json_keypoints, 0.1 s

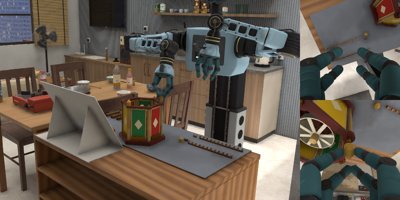R 472 -2 234, 40 14 -91, -34 94 0, 13, tips 18 -16 130, 19 13 131, -19 8 131, -19 -3 131. L 409 187 333, 16 -6 -98, -35 -94 0, 24, tips 19 20 131, 19 -20 131, -19 -20 131, -19 20 131. Base. Camera 1582 962 590, -71 -66 -25, -68 73 2
{"right": {"points": [424.6, -19.2, 342.4, 477.8, -17.8, 233.5, 466.5, 13.6, 233.5], "thumb": [18.5, -16.2, 130.4], "index": [18.6, 13.4, 130.9], "middle": [-18.6, 7.8, 131.0], "ring": [-18.6, -3.3, 131.2]}, "left": {"points": [389.1, 194.4, 451.4, 401.1, 166.5, 333.3, 416.3, 207.6, 333.3], "thumb": [18.6, 19.8, 130.9], "index": [18.6, -20.2, 131.3], "middle": [-18.6, -20.4, 131.4], "ring": [-18.6, 19.7, 131.1]}, "base": [0.0, 0.0, 0.000]}

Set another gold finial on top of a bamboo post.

{"right": {"points": [424.4, -19.1, 335.6, 475.4, -11.3, 226.8, 468.7, 7.5, 226.8], "thumb": [18.5, -8.7, 127.9], "index": [18.6, 1.3, 126.2], "middle": [-18.6, -4.5, 125.5], "ring": [-18.6, 9.9, 124.6]}, "left": {"points": [389.3, 194.4, 451.4, 401.3, 166.7, 333.2, 416.4, 207.5, 333.2], "thumb": [18.6, 19.0, 130.8], "index": [18.6, -20.3, 131.3], "ring": [-18.6, 19.2, 131.0]}, "base": [-0.2, -0.1, 0.000]}
